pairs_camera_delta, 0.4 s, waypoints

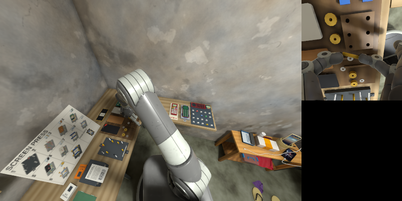R -188 160 907, 2 68 74, 92 27 -28, 31, tips 0 -30 158, 30 100 173, 0 25 160, -30 111 169. Base. Camera 832, 0 -67 -74

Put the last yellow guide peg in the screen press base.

position x=+38 y=-79 z=+46 rotation rx=-0.1 ry=-9.3 rz=-10.0 grip=-15 thumb thumb_x=+0 thumb_y=+4 thumb_z=-2 index index_x=+0 index_y=+0 index_z=+0 middle middle_x=+0 middle_y=-6 middle_z=-3 ring ring_x=+0 ring_y=+1 ring_z=+0 | base forward=+0 left=+0 turn_left=+0.0
